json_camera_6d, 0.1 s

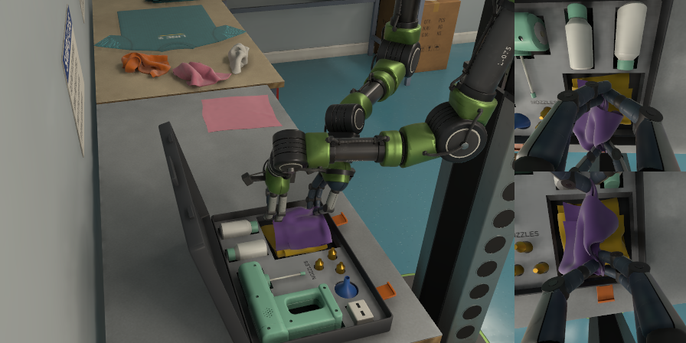R 146 91 1292, -36 77 53, -26 -63 73, 0, tips 0 -10 144, 12 5 148, -12 10 146. L 36 110 1260, -10 85 51, -17 -52 84, 0, tips 0 13 143, 12 6 143, -12 -2 144. Base. Camera 884, 0 -83 -56
{"right": {"position": [0.146, 0.091, 1.292], "rotation": [-0.895, -0.123, -0.429, -0.263, -0.632, 0.729], "gripper": 0.000, "thumb": [0.000, -0.010, 0.144], "index": [0.012, 0.005, 0.148], "middle": [-0.012, 0.010, 0.146]}, "left": {"position": [0.036, 0.110, 1.260], "rotation": [-0.981, 0.006, -0.193, -0.167, -0.524, 0.835], "gripper": 0.000, "thumb": [0.000, 0.013, 0.143], "index": [0.012, 0.006, 0.143], "middle": [-0.012, -0.002, 0.144]}, "base": [0.000, 0.000, 0.000]}

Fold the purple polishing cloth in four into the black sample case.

{"right": {"position": [0.144, 0.094, 1.313], "rotation": [-0.895, -0.123, -0.429, -0.263, -0.632, 0.729], "gripper": 0.000, "thumb": [0.000, -0.001, 0.140], "index": [0.012, -0.007, 0.142], "middle": [-0.012, 0.004, 0.143]}, "left": {"position": [0.032, 0.113, 1.281], "rotation": [-0.981, 0.004, -0.193, -0.167, -0.525, 0.835], "gripper": 0.000, "thumb": [0.000, 0.009, 0.141], "index": [0.012, 0.009, 0.143], "middle": [-0.012, 0.000, 0.143]}, "base": [0.000, 0.000, 0.000]}
